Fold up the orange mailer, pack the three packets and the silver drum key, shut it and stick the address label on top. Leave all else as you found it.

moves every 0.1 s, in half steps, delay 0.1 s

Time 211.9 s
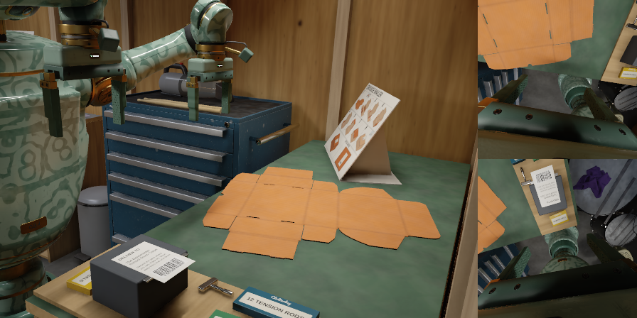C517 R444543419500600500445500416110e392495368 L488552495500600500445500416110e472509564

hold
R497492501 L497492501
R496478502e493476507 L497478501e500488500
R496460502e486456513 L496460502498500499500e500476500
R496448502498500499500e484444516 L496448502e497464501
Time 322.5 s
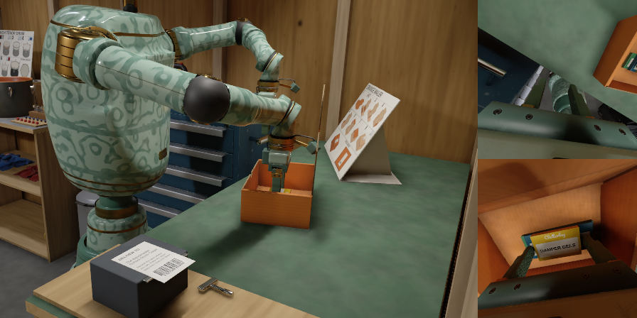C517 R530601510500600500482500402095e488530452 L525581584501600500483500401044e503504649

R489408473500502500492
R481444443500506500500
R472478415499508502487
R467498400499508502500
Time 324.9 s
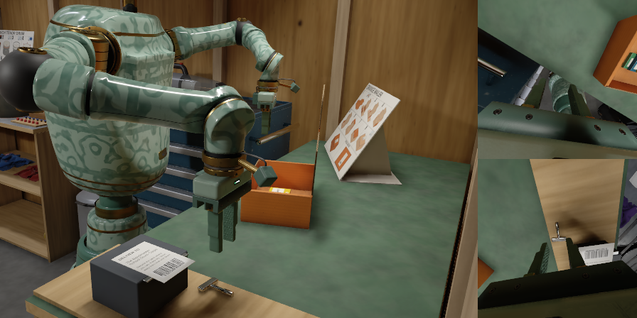C517 R500589411500600500454500411034e428522407 L525581584501600500483500401044e503504649

hold
R500538500499506502500
R501576498499512502500
R501592498500514500500
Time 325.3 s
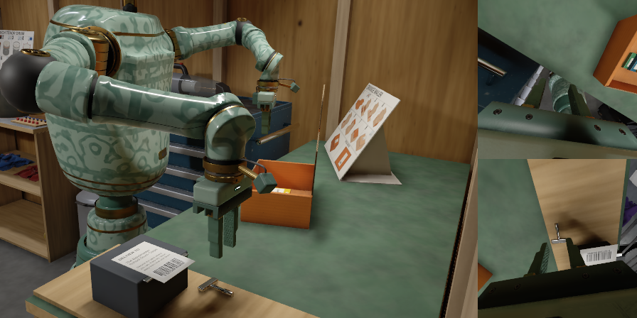C517 R500599411499600500450500414034e429524408 L525581584501600500483500401044e503504649

R501586496501512498500
R499564497
R498540499498504499500
R499518502
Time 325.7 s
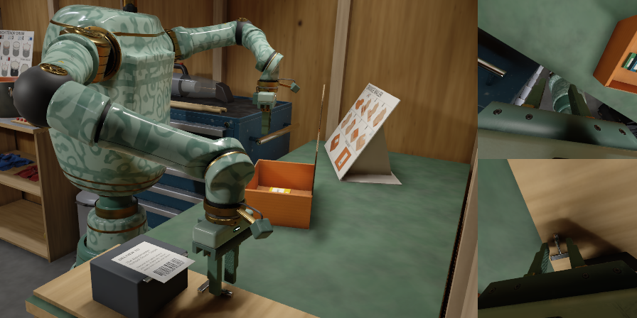C517 R500611411500600500446500416034e433529409 L525581584501600500483500401044e503504649

hold
hold
R500500500500500500466
hold
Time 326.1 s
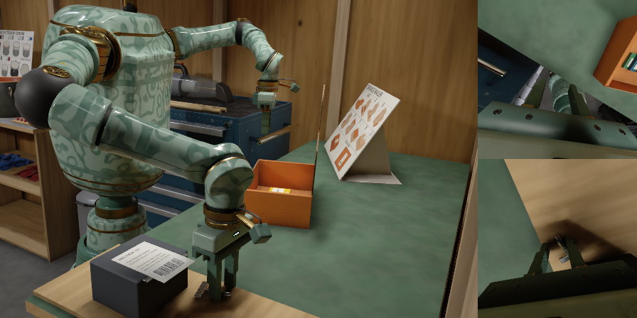C517 R500611411500600500445500416019e433529409 L525581584501600500483500401044e503504649

hold
hold
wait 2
R499452502
R499408502
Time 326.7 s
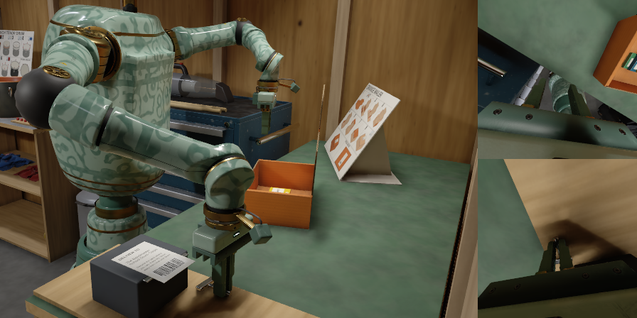C517 R500608411500600500446500416008e432528409 L525581584501600500483500401044e503504649

R499386502
R502392508502498501500e491466496
R513414538502496501500
R524446570502492501500
